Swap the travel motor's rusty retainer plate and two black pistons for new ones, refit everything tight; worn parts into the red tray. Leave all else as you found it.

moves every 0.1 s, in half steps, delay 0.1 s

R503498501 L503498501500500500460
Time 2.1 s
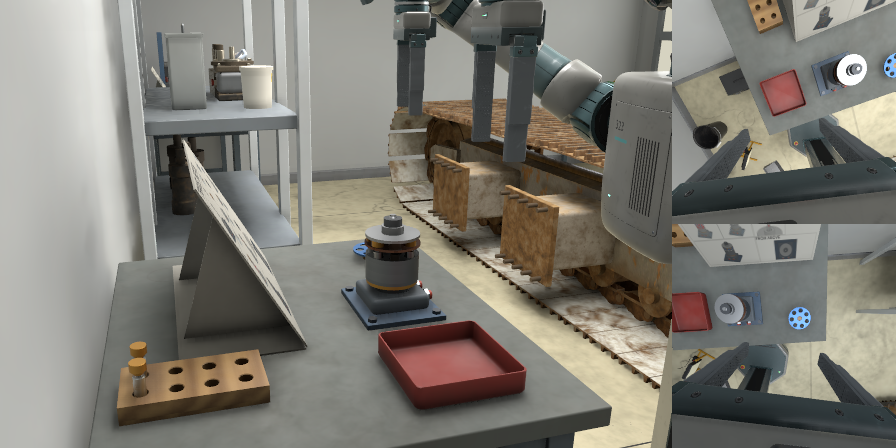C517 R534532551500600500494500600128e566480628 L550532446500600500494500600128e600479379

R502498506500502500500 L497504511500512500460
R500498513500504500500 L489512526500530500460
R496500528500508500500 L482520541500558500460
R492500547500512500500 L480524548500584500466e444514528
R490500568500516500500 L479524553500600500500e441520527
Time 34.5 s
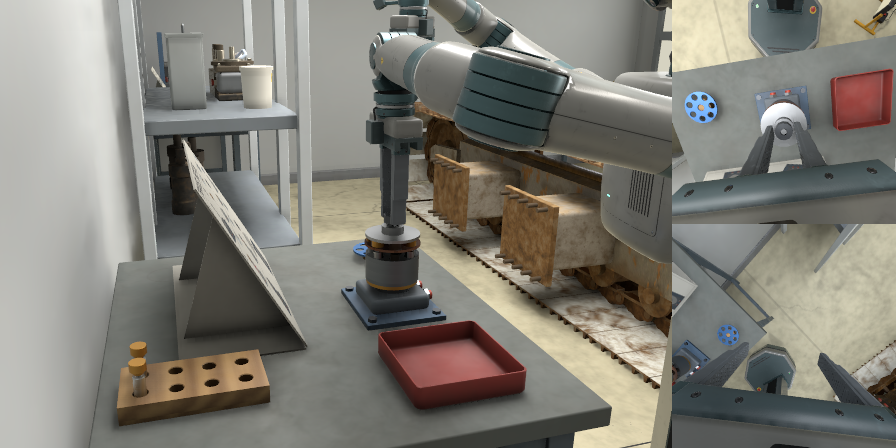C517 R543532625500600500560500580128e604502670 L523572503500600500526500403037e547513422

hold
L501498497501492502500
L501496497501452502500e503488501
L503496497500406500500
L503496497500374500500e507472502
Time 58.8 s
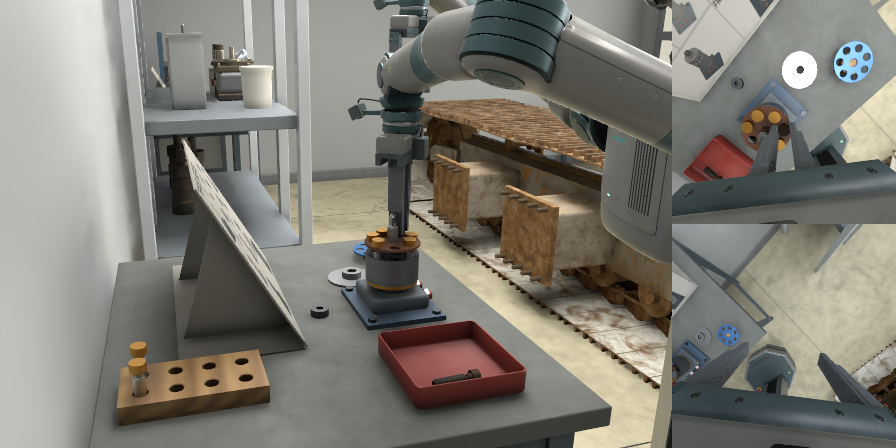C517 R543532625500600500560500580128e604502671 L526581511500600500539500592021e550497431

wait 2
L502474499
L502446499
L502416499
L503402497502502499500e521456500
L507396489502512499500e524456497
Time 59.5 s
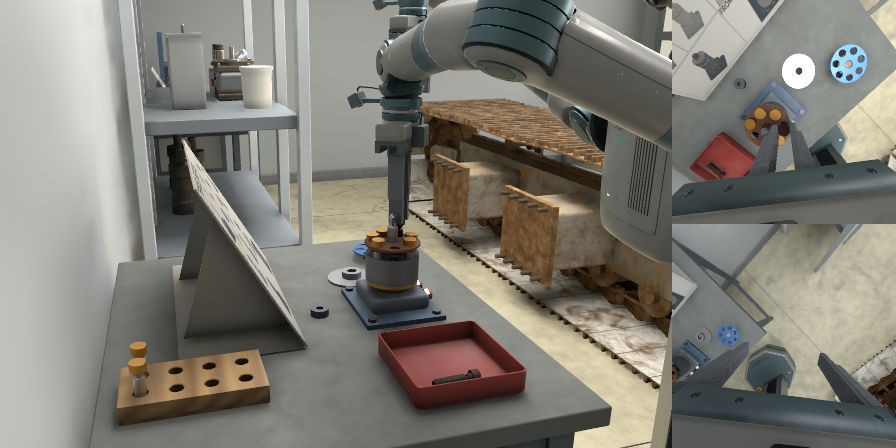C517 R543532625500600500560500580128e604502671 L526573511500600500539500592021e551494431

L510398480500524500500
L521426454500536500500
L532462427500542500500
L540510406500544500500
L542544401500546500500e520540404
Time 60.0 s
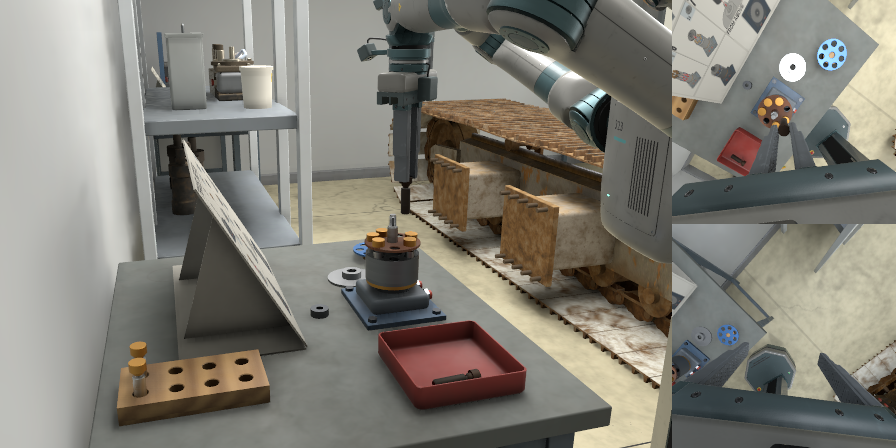C517 R543532625500600500560500580128e604502670 L529555505500600500556500583021e557487423

L542566401499548498500e521550405
L542572405499548498500
L542572405500548500500
L543574405500548500500
L543572403498548501500
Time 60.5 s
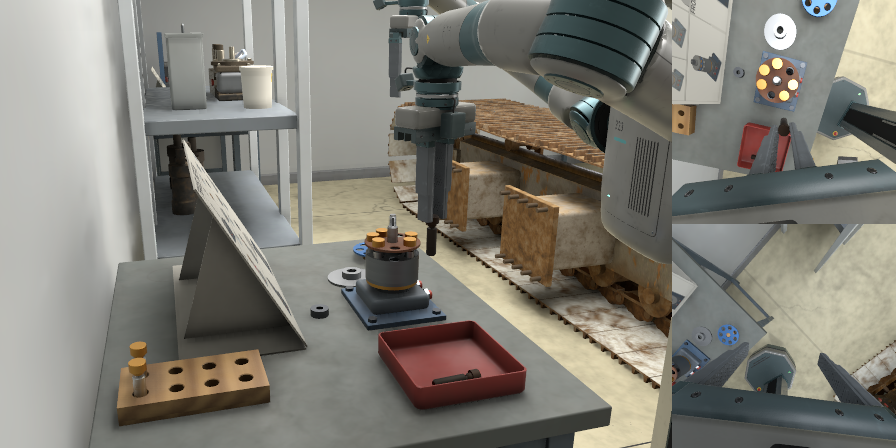C517 R543532625500600500560500580128e604502670 L537568483500600500582500558021e562498401

L542572405498546501500e543558417
L535562418498538501500
L530548436499528498500
L519528460499516498500
hold
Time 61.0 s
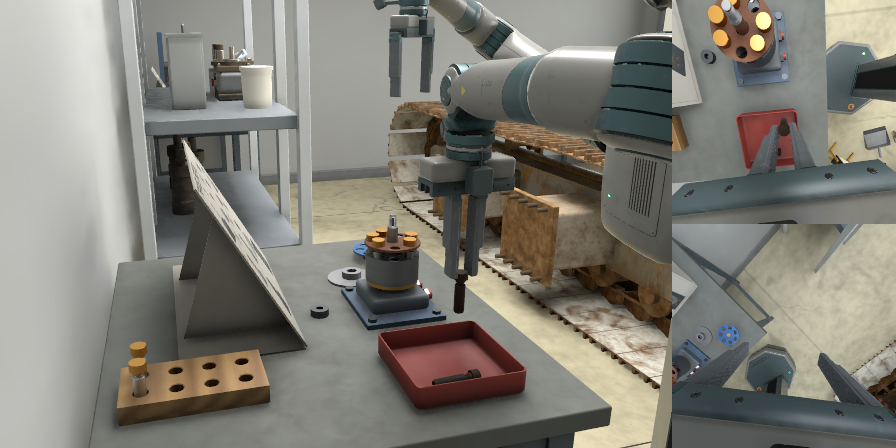C517 R543532625500600500560500580128e604503670 L545583464500600500596500529021e572510383

hold
hold
hold
L502504499
L504514499
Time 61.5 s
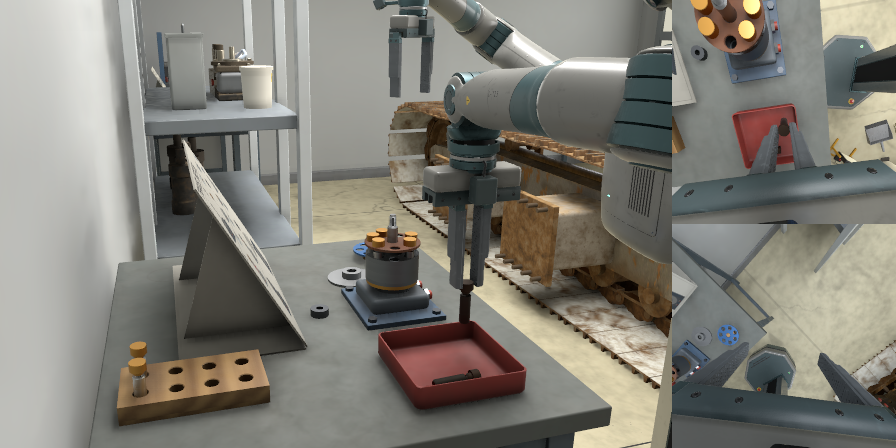C517 R543532625500600500560500580128e604502670 L546585462500600500597500526021e573512381

L504534499
L501548497
L501548497
L501540497
L502526499
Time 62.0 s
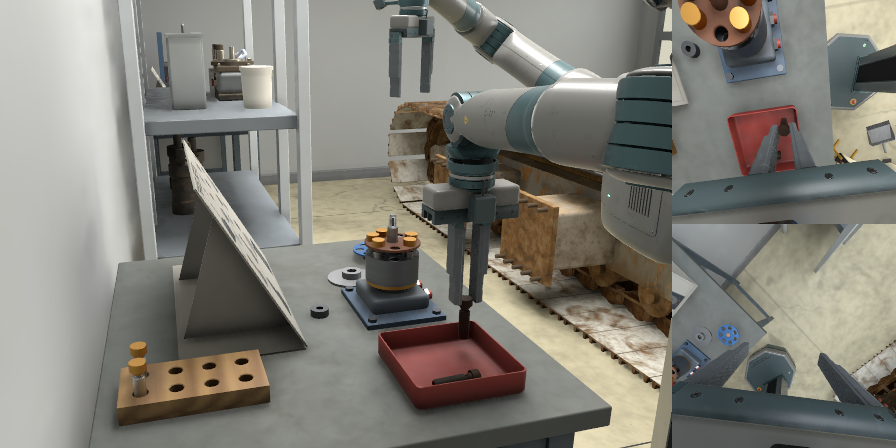C517 R543532625500600500560500580128e604502670 L546593462501600500597500526021e572516381

L503518497
L506508486
L510504472
L515508455e533508466
L518518444e543512457
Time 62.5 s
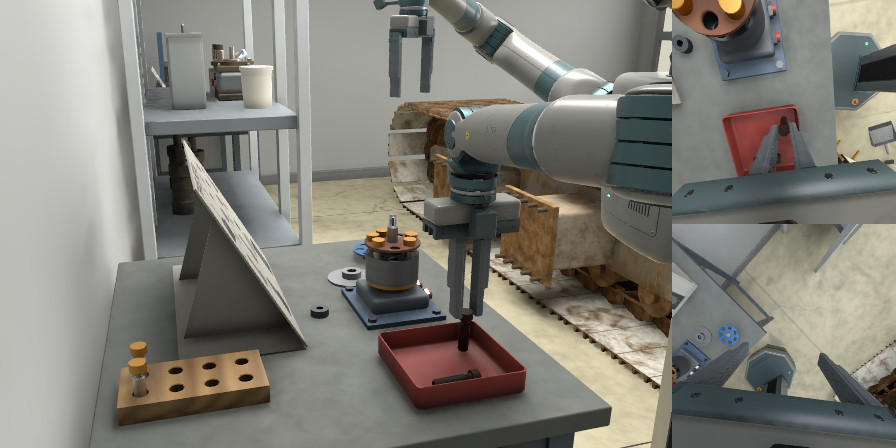C517 R543532625500600500560500580128e604502670 L547596460500600500597500526021e573519379

L519530442
L518540444
L513546456
L511546467
L510540478
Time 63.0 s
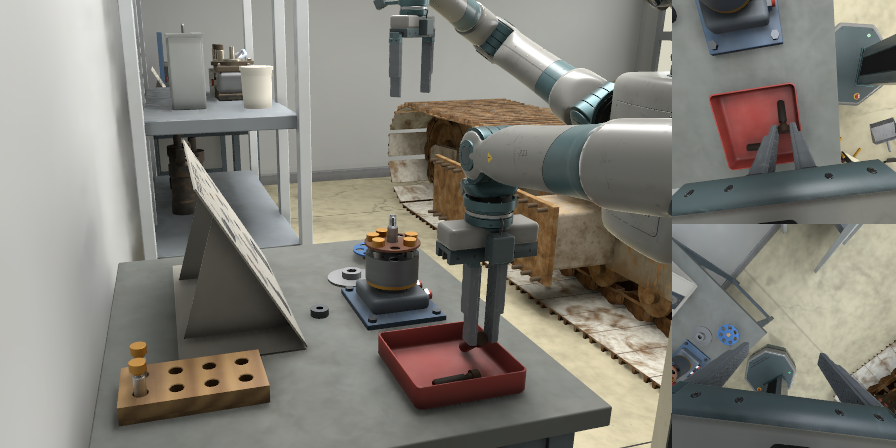C517 R543532625500600500560500580128e604502670 L550602449500600500597500526021e582523371

L508532485
L506518492
hold
hold
hold
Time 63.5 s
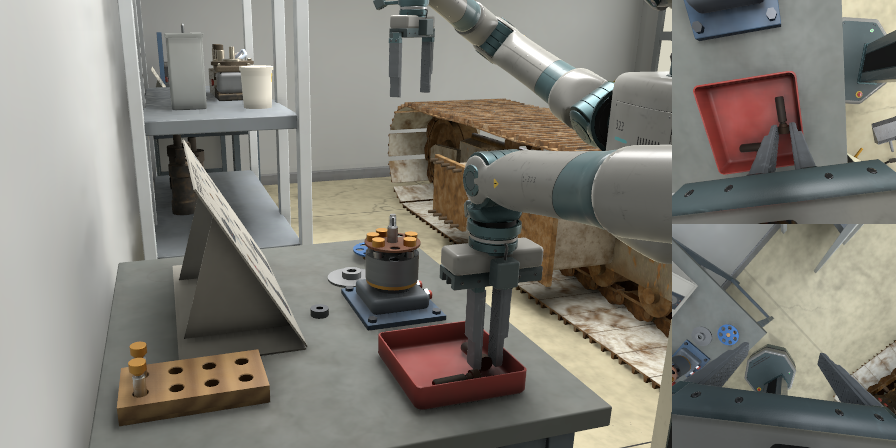C517 R543532625500600500560500580128e604502671 L551609446500600500597500526021e584527368

L502502499500500500510
L502500499500500500505
hold
hold
L502482499
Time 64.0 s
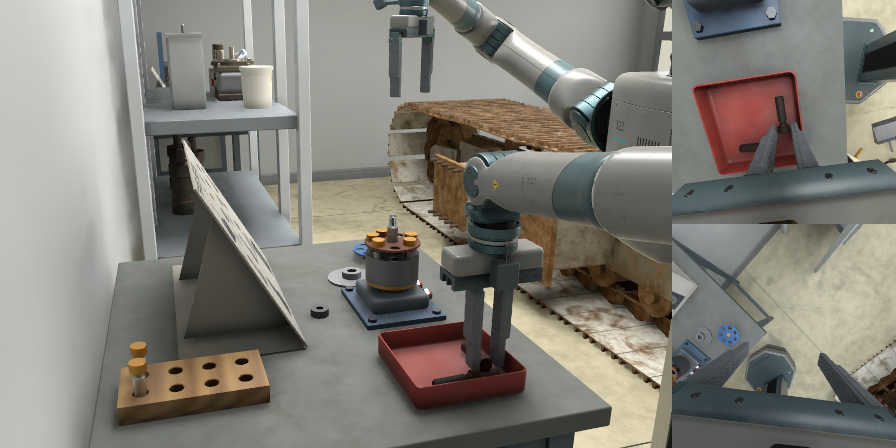C517 R543532625500600500560500580128e604502670 L551609446500600500597500526026e584527368

L502456499
L501424504500502500500e502460506
L500402513500508500500e499442511
L496396535500514500500
L492402561500518500500
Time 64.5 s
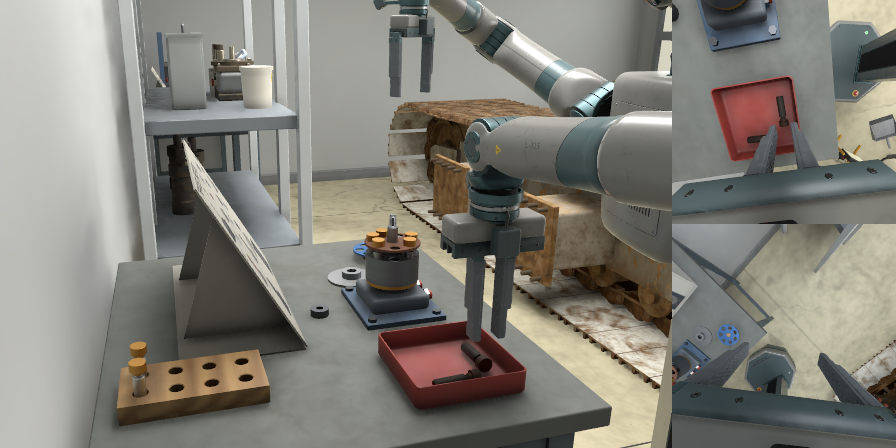C517 R543532625500600500560500580128e604502671 L551596447500600500597500524026e585521369

L488416588498520501500
L482434608500522500500
L474448619500524500540
L461456623500524500540e413460611
L449460619500524500540e421464615
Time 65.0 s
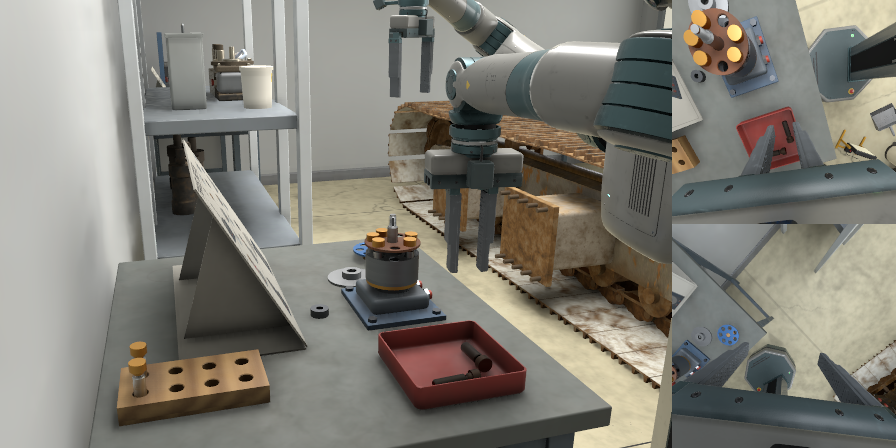C517 R543532625500600500560500580128e604502670 L546580468500600500600500507049e571509384

L437462614502522499540e429472614
L429462608502522499536
L422462604503522501500
L423466595501522502500
L433470580501518502500
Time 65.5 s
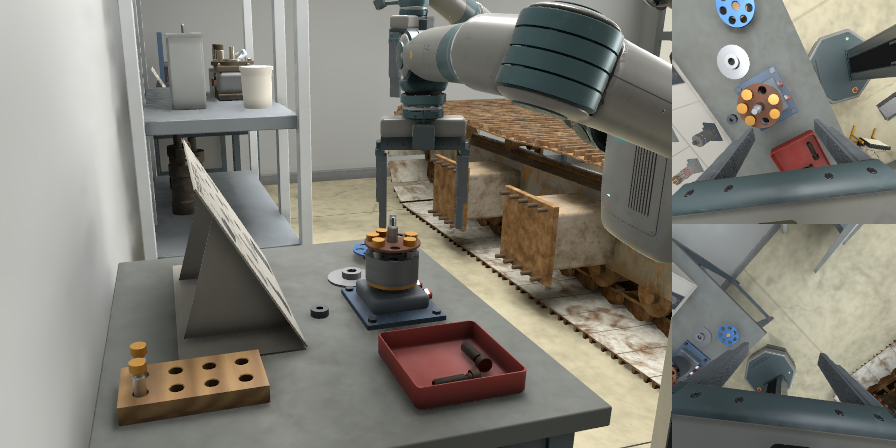C517 R543532625500600500560500580128e604502670 L531571494501600499599499490110e555503410

L452478555501512502500
L475488527
hold
hold
hold
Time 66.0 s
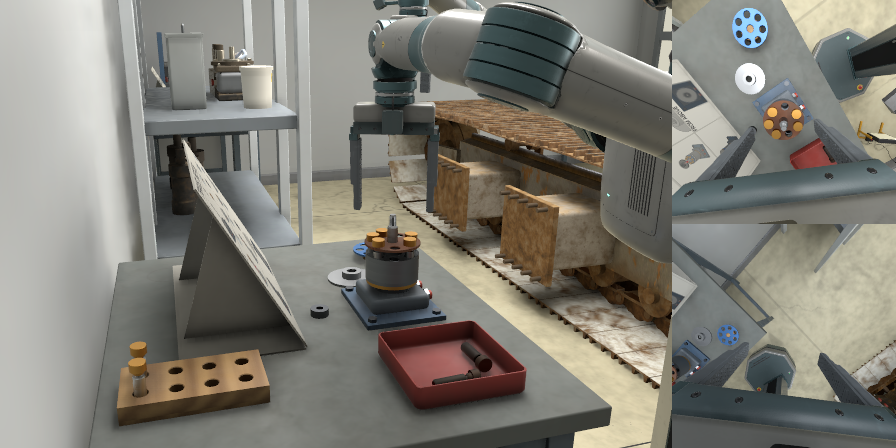C517 R543532625500600500560500580128e604502670 L523568503501600499598499483110e550502423

L501498497
L501504497
L501516497e497508499
L503536497e495516497
L503556497e491530497
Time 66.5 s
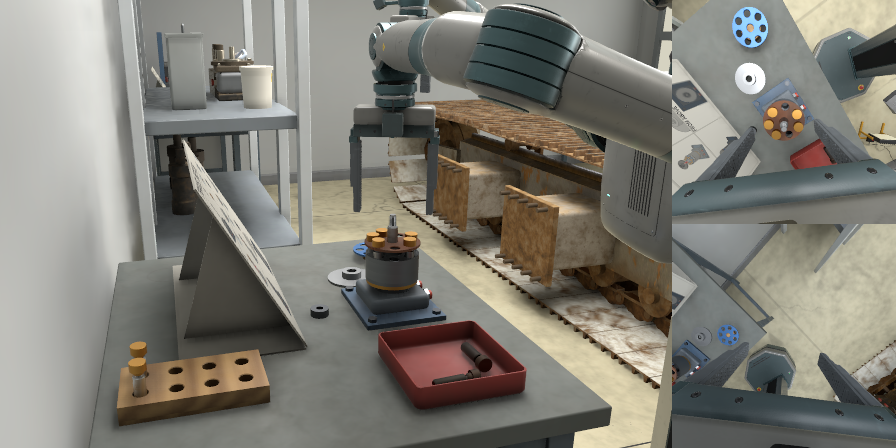C517 R543532625500600500560500580128e604502670 L523570503500600500599500483110e550503423

L503566497e489536497
L502560499
L502544499
L502526499
L503514497
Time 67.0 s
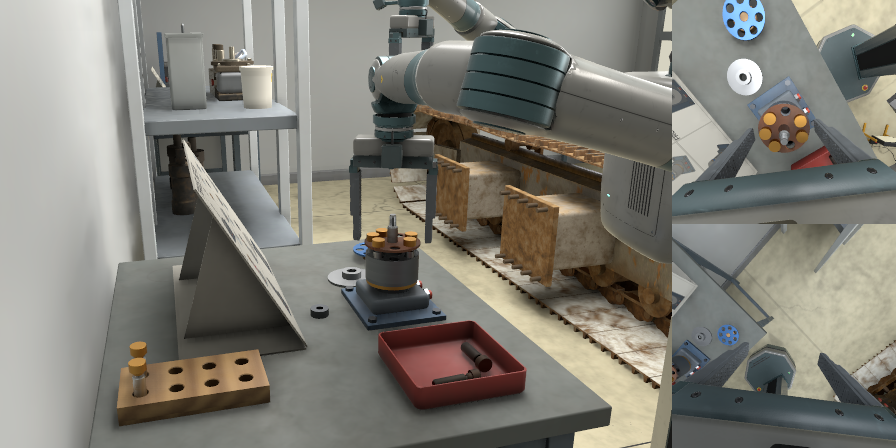C517 R543532625500600500560500580128e604502670 L523582503500600499599499483110e548509422

hold
L503502497501500502475
hold
L502498499
hold
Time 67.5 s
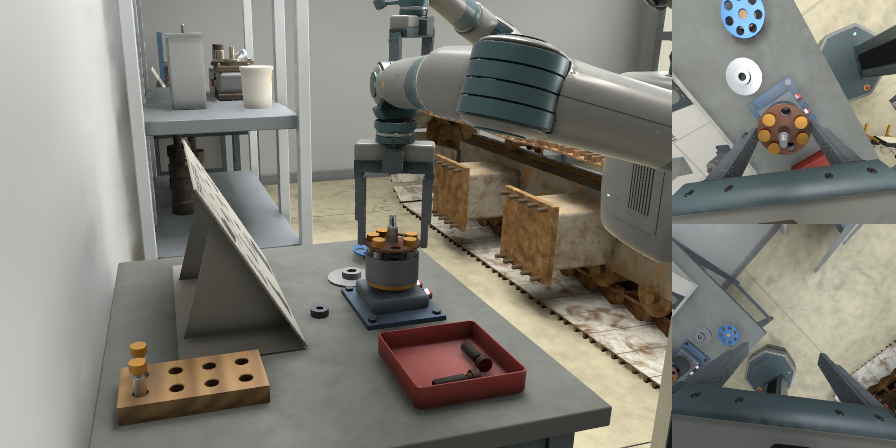C517 R543532625500600500560500580128e604502671 L523584503500600499599500483095e548510422

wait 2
L502472499
L502444499
L502414499
L504398499e516448505
L503386497502488499500e521440506
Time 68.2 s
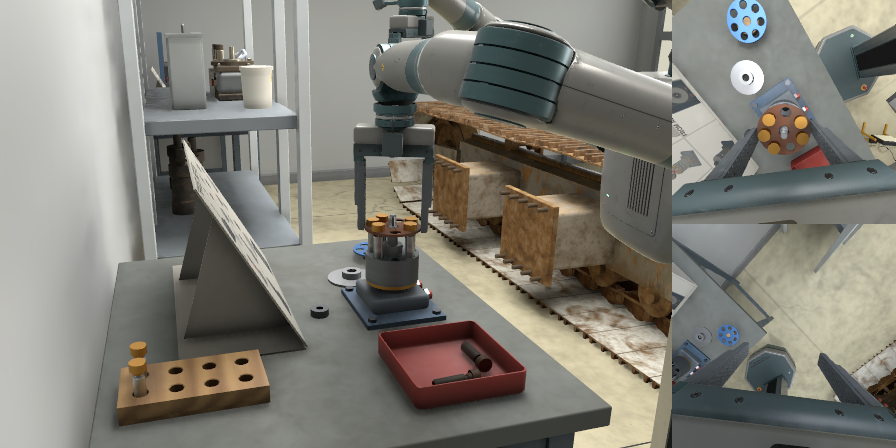C517 R543532625500600500560500580128e604502670 L523575503500600500599500483095e549507422

L503386491502476499500e524438503
L506392473500462500500e529440491
L510408453501454502500e535448472
L517448428501448502500e537470444
L521494405500446500500e538496421
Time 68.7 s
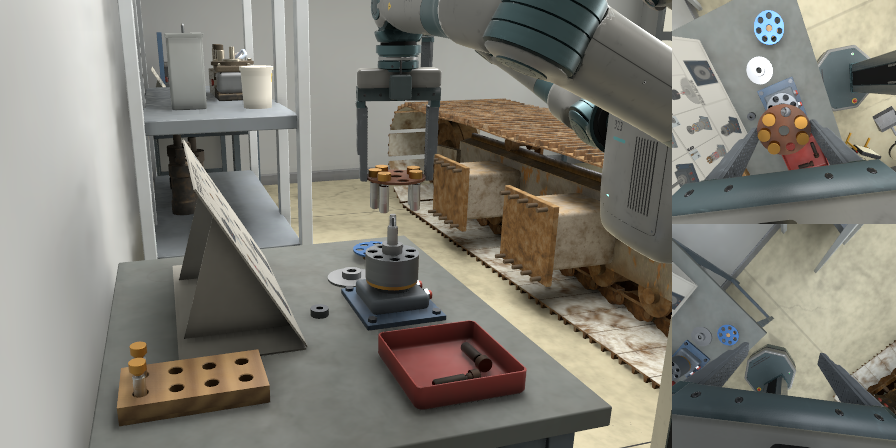C517 R543532625500600500560500580128e604502670 L523553498500600500600500507095e555493420

L523536394500446500500e537516411
L521558393500444500500e539526410
L522566397500444500500e540532412
L523566399499444498500e541536416
L525566400499444498500e544538419
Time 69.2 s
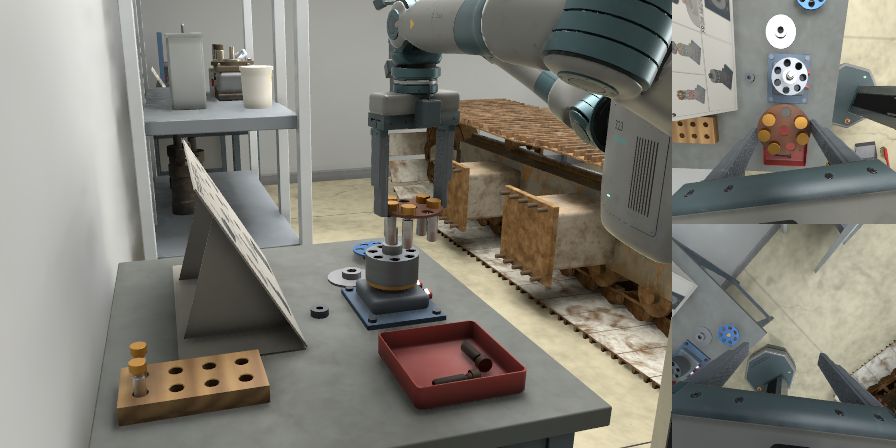C517 R543532625500600500560500580128e604502671 L528563476499600500588500548095e564496400

L523568399500444500500e547540422
L522572403500444500500e546542427
L520576410500446500500e542546434
L516572430500454500500e531542452
L511562455500466500500e518536469
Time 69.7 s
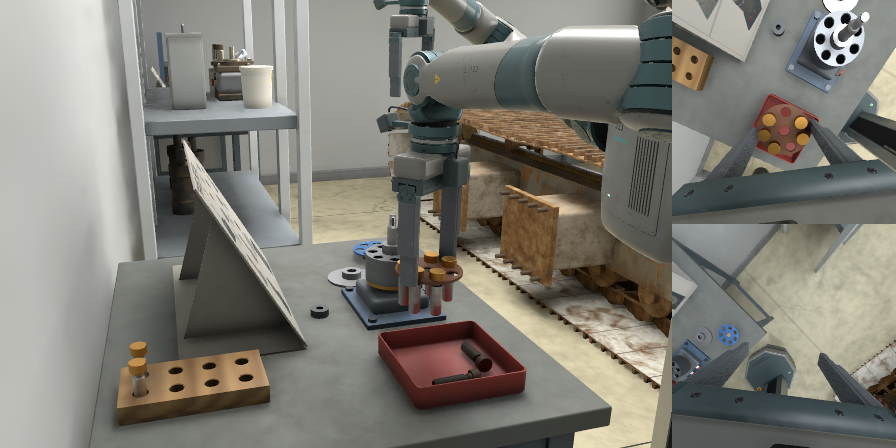C517 R543532625500600500560500580128e604502671 L532580454500600500560500580095e575505383

L507536477500480500500e507520487
hold
hold
L502494499
hold
L502496499
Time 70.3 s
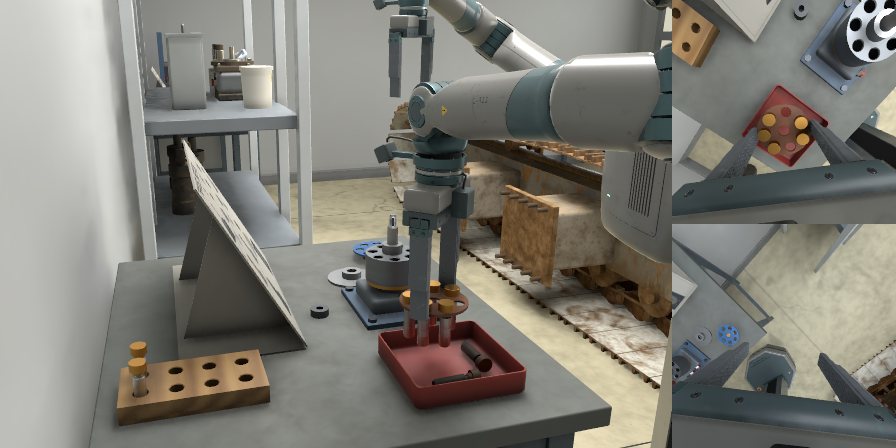C517 R543532625500600500560500580128e604502671 L533587450500600500550500587095e577510378

L502502499
L502512499
L504530499
L504544499
L502546499
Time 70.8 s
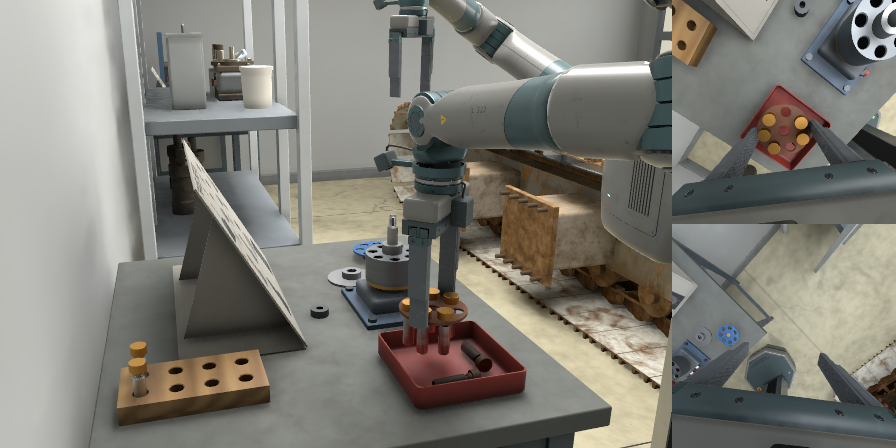C517 R543532625500600500560500580128e604502671 L533591450500600500550500587095e577511378

L502538499
L502524499
L504514501
L504512499498500501500
L504518499
